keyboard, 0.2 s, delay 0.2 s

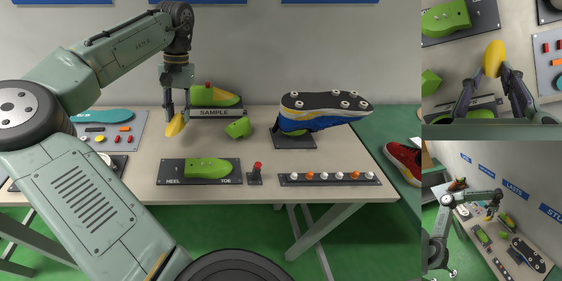R -97 381 459, -6 97 -23, -98 -1 21, 39. Base. Head 17 47. Camera 468, 0 73 68, 100 0 0

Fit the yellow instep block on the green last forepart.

> d5 r6 s10 q8 x9
